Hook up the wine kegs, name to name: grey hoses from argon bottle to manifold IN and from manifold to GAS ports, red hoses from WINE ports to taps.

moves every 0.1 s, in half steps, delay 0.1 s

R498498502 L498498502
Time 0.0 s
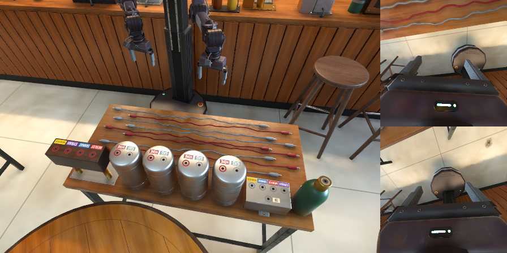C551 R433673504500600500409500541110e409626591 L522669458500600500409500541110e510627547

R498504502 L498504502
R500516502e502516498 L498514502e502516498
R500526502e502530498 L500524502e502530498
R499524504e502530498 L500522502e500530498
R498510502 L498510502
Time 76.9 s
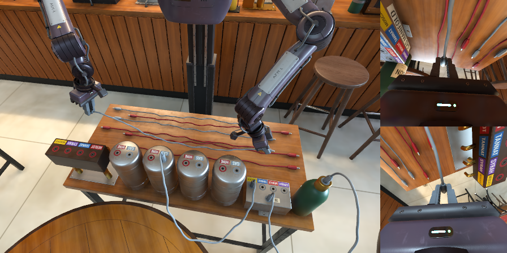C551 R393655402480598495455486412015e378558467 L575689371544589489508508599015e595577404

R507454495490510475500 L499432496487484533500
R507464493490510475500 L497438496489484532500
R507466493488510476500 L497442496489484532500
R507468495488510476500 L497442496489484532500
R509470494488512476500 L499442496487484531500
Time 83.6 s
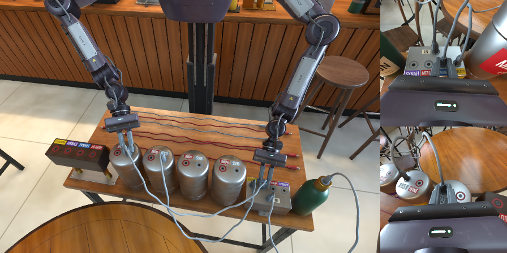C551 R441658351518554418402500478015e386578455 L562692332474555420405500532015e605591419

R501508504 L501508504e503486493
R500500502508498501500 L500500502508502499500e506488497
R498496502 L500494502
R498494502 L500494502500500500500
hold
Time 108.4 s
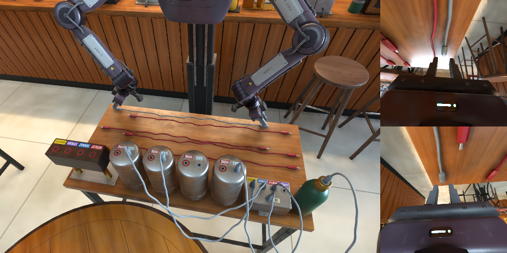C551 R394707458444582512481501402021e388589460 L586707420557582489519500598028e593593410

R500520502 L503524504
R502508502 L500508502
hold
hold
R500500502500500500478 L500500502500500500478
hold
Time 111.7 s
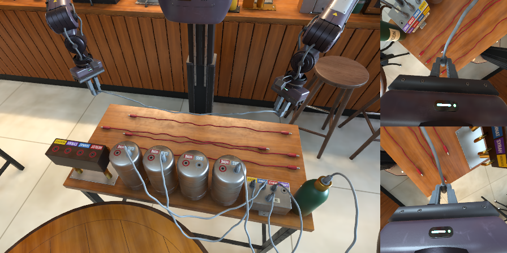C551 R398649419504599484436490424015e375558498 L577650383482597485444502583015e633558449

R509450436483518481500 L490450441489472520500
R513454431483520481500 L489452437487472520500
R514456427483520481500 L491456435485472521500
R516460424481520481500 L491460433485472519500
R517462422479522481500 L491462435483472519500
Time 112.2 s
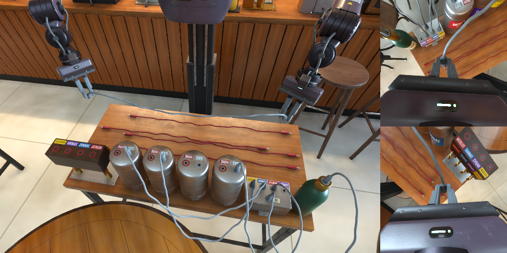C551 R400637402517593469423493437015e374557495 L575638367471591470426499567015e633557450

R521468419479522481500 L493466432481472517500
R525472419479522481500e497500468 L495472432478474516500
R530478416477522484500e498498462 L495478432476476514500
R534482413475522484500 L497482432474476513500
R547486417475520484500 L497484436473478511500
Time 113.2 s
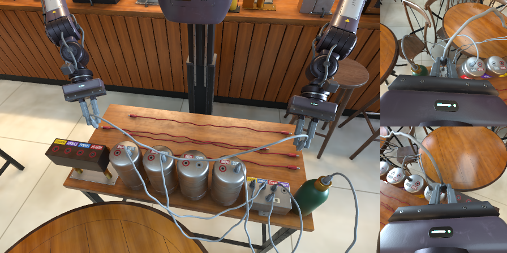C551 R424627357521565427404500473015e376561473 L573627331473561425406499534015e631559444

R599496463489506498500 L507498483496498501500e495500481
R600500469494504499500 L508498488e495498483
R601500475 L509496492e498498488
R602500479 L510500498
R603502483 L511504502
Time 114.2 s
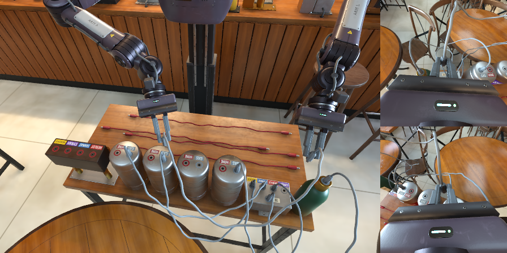C551 R480629340518558421402500478015e401571434 L579633326474558423405500532015e630560441

R576532493e565528465 L505594507
R558532496498500498500e555522475 L504600510
R539534502 L504602510
R525534504 L501600508
R515532506 L499594508
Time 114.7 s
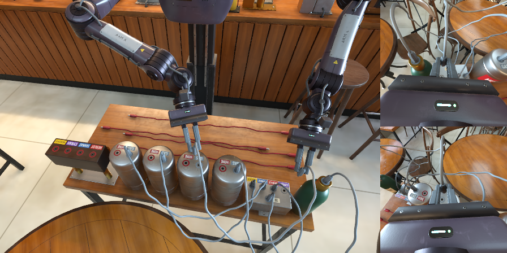C551 R500638338518557420402500478015e416577425 L581658327473558423405500532015e625567431

R509528507 L499586508
R503520504 L499562506e466538467
R501512504 L499536506
L500512502
hold
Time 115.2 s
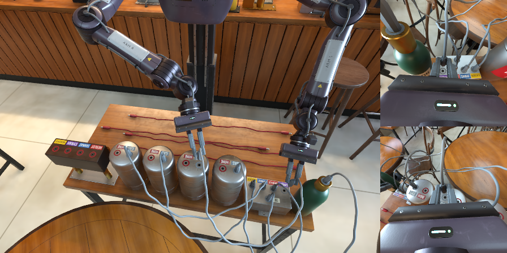C551 R503645338518557420402500478015e420580424 L581679327473557422405500532015e617577423

L498496502
hold
hold
hold
R497498505
R495498505 L496494503
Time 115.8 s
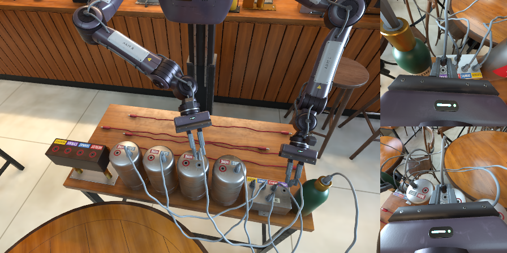C551 R503645338518557420402500478015e420580424 L581679328474558423405500532015e617577423

hold
hold
hold
R501510504 L499514504
R501524504 L497530505
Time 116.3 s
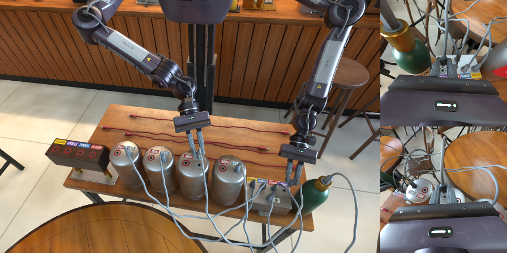C551 R502646338518557420402500478015e419580424 L581679328474557423405500532015e617577423

R499532504e515508495 L497536505
R499530504e515506495 L498532502
R498524502 L498524502
R499518504 L497514505
R497514505 L499512504
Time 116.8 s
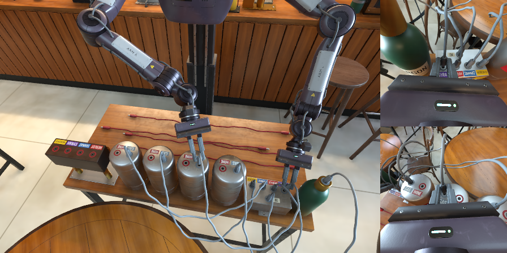C551 R503654338518557420402500478015e422582424 L581688328474558423405500532015e612584421

R497512505 L498512502
R498514502 L498514502
R498516502 L499516504
R498516502 L500514502
hold
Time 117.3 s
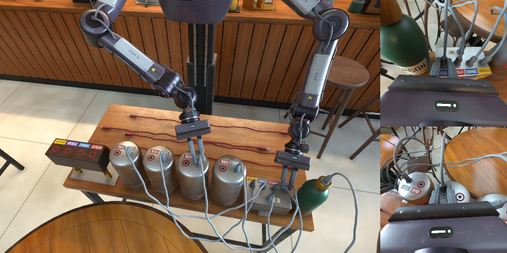C551 R503656339518556419402500478015e423584424 L581691328473557422405500532015e610587421

hold
hold
R497526507504500501500 L497524509504500497500
R496542511507500503500 L496538513
R494548515 L497544517508500497500
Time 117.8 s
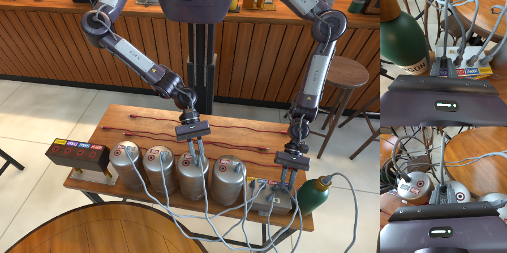C551 R503657339518556419402501479015e424584424 L581692328474556421405500532015e609588420

R494550515511498504500e508510501 L497542519
R494546515 L497544519
hold
hold
R494542515 L497540517
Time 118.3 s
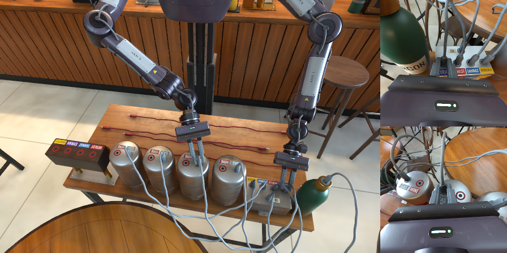C551 R503658339518555418402501479015e425585424 L581693328474555420405501531015e608591420

R497526509511498504500 L498524511510502498500
R499510504509498505500 L499508504508502499500
R498502502507498503500 L498500502e503486493
R498496502502498502500 L498494502
R498494502
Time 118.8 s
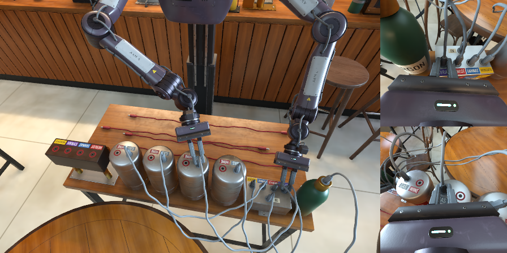C551 R503658339518557420402500478015e424585424 L581693328474557422405500532015e609589420

hold
hold
hold
R499494504500500500513 L498494502498500500513
hold
R499494504498500498500
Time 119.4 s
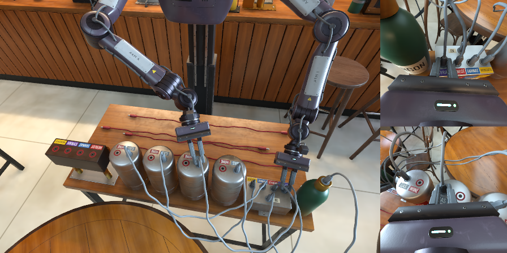C551 R503658339518558421403500478015e424584424 L581693328474558423405500532015e610587420

hold
hold
R497502505
hold
hold
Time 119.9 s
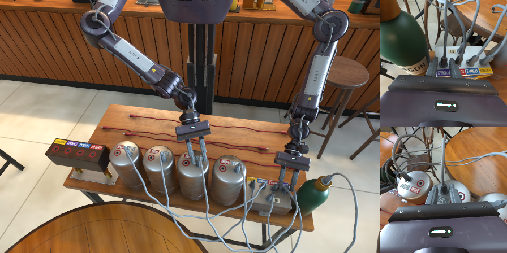C551 R503657339518557420402500478028e423584424 L581692328474557422405500532028e610587420

hold
hold
hold
hold
R494486515 L503484516
R487474531 L509470529500502498500
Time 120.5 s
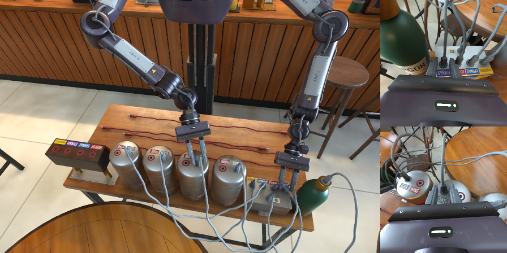C551 R503658339518557420403500478028e423584424 L581692328474557422405500532028e610587420

R470462552503496504500e451474512 L518454544499504492500
R454456567507490507500e435464521 L521448555500504486500
R448468564512484512500e437466525 L520456549500508478500
R448484551517478515500e447466523 L517472538501512469500
R450496539517476517500 L512484524501512467500
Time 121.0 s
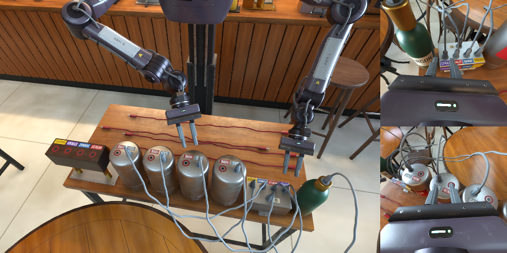C551 R494649352521562425404496471028e409577429 L586682339477560423407510536028e621576428

R453502532517476519500 L513490518502512465500
R453508532517478519500 L513494518504510465500
R449508533517478519500 L513494518507510466500
R443512536518478521500 L511496518508510466500
R441516534518478521500e489472506 L513498518508510466500
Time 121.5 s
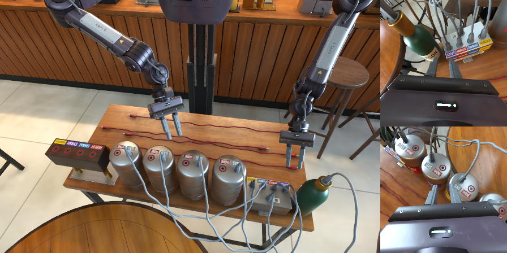C551 R481650361523577441415487449028e399569434 L589679344490568427419537546028e624570431

R441518532518480523500e492472501 L513500516510508466500
R438520531518480523500e498478500 L513504516513508467500
R439524533518480523500e496482501 L511504514515508469500
R439526533516480526500 L513504516517508467500
R441526534516482526500 L513502514517510469500e485494474
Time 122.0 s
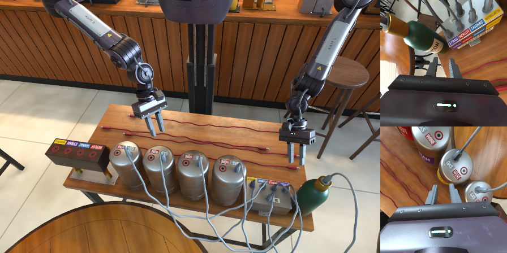C551 R465655370515590459431480431028e396563436 L593680348506577436438554558028e624568430

R441528534518484525500 L511504516517510471500
R441530532518484525500 L511506514519508470500
R440532530516484526500 L513508516522508472500
R442534530516484526500 L511508514522510474500
R443536532518486525500e525498478 L511510516524512474500
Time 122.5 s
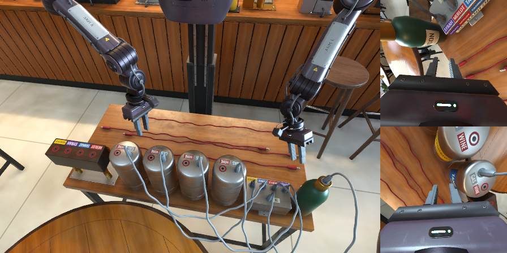C551 R449664378497597476449478417028e398561435 L597682352524583449460556572028e620567424

R443536532518486525500e527502477 L511510514524512474500
R444536530518486525500 L511510514524512476500
R444540532519488527500 L509510515525512478500
R446538529519490527500 L509510517527512479500
R452538526518490525500 L509510515527512479500
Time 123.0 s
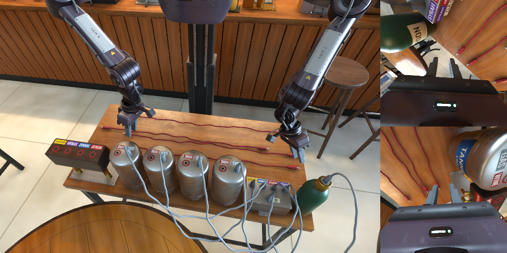C551 R433674386476597491465483408028e404563430 L600686355538585465482545588028e613570415

R456536526518490523500 L508512513527514479500
R459534523518492523500 L506512511527516481500
R461532521518494523500 L506512511528516483500
R463532520516494522500 L506512511528516485500
R465536520515494518500 L506516511528518485500e451520474
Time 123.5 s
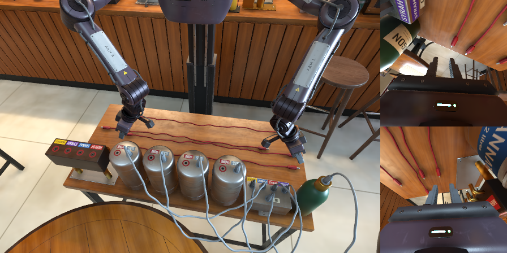C551 R421684392454589505476493403028e415571424 L602689358550584481501522598028e603574408

R463542520513496514500 L506524511524518488500e449522476
R465546520508496511500 L504528512521514490500
R476540514503498506500 L502526510511508494500
R487530508e510534509 L501522506504504497500
R495516505 L501512504
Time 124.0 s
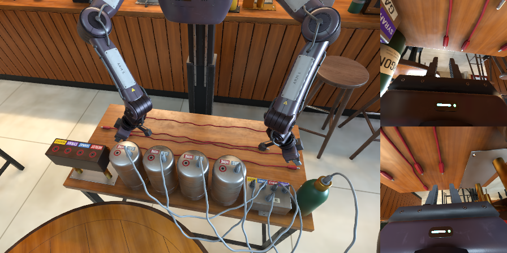C551 R412696396444582512480500402028e423581423 L604696360556582491516500599028e592579403

L500502502
hold
hold
R498522502500498500493e511526506 L498520502500500500493
R499546504e521548515 L501544504e475546508
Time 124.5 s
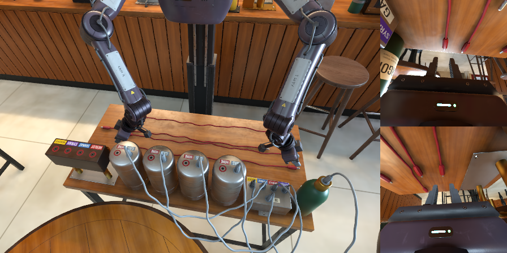C551 R412698396444582512480500402028e422583424 L604698361557582491517500599028e591581403

R499560506500498500500e528560522 L501558504
R501558504e536556520 L503558504
R499542504 L499542504
R500522502 L499520504
R498508502 L498506502
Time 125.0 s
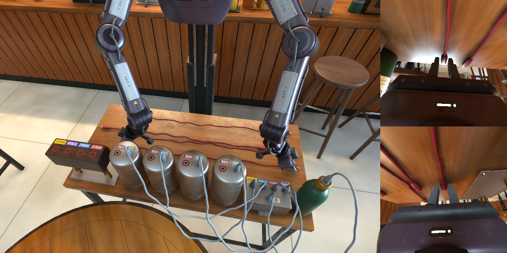C551 R412712397443582511481501402021e429596429 L605712361557582491517499599021e583593406

hold
hold
R498500502500500500479 L498500502500500500479
hold
hold
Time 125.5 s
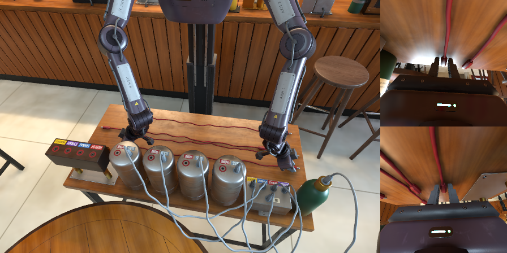C551 R412713397443582511481500402021e430597429 L605713361557582491516500599021e582594406

hold
hold
hold
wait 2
R499482504 L499482504
R501458504500500498500 L497460505500500502500
